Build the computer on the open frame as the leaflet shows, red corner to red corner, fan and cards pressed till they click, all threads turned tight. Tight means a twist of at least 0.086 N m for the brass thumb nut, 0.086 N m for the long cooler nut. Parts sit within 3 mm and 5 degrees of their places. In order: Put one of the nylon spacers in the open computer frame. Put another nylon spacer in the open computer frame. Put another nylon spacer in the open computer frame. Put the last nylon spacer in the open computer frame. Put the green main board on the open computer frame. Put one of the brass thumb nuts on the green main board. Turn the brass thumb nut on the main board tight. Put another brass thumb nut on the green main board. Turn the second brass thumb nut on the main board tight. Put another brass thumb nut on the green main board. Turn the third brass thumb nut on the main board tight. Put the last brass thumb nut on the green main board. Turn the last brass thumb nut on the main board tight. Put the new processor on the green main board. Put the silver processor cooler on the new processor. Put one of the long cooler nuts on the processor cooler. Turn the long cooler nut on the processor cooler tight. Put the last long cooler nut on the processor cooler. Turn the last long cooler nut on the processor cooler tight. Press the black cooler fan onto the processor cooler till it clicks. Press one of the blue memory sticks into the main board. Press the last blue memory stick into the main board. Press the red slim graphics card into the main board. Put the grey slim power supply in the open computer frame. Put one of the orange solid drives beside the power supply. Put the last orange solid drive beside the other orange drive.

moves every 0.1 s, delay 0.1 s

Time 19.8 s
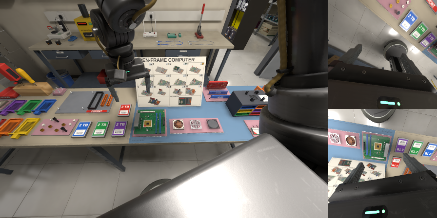C550 R474576326500600500407500462110e532477305 L365571288500600500593500537110e370492226

hold
R500498500 L500498500
R500493500e500493500 L500493500e500493500
R501487500e500486500 L500486500e500486500
R501481500e500480500 L500480500e500480500
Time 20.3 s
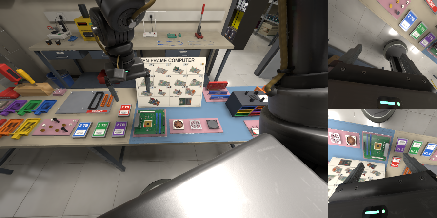C550 R474575326500600500407500462110e532478305 L365571288500600500593500537110e370493226

R501476499e501478499 L501476499e501478500
R500473499e501477498 L501473500e502476500
R500477500e501479499 L500477500e501478500
R500479501e500480500 L500479500e500479500
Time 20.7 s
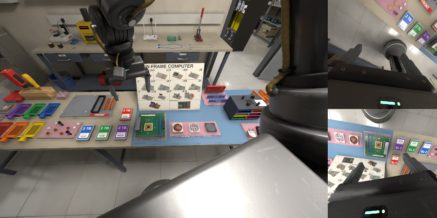C550 R474574326500600500407500462110e532478305 L365570288500600500593500537110e370493226

R500480501e500480500 L500480500e500480500
R500479500e500480500 L500479500e500480500
R500481500e500480500 L501481500e499480500
R500479500e500479500 L501480500e500479500
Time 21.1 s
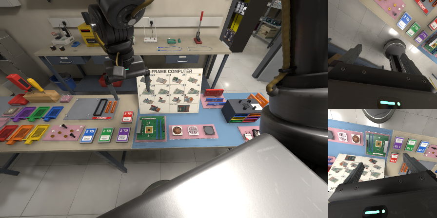C550 R474574326500600500407500462110e532477305 L365569288500600500593500537110e371493226

R501480500e500480500 L500480500e500480500
R500481500e500480501 L500480500e500480500
R500480500e500480501 L500480500e499480500
R500479500e500479500 L500479500e499479500
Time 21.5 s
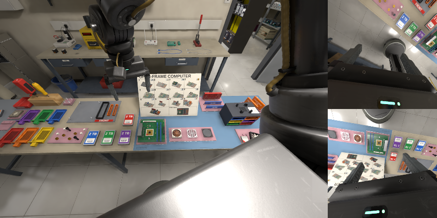C550 R474574326500600500407500462110e532478305 L365570288500600500593500537110e370493226

R500481500e499479500 L500481500e499480500
R501486499e498481502 L501485499e497482500
R501492499e499489503 L500492499e498489500
R500497500
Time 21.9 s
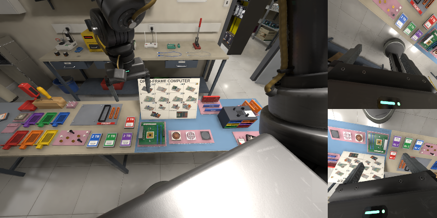C550 R474576326500600500407500462110e532478305 L365571288500600500593500537110e370493226

L500500501
hold
hold
hold
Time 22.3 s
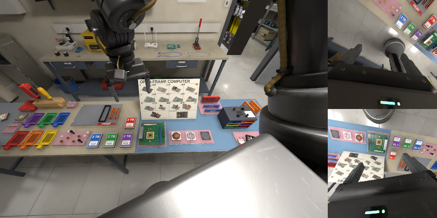C550 R474576326500600500407500462110e532477305 L365572288500600500593500537110e370492226

B501500502
B503500508
B507500518
B510500527
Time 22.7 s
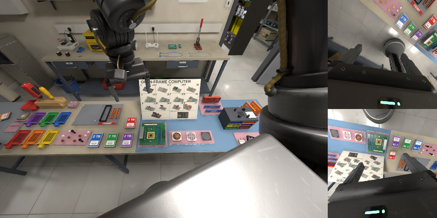C550 R473576326500600500407500462110e532477305 L365571288500600500593500537110e370492227

L498501499 B514500536
R497501500 B517501544
L498500499 B520501553
B522501559
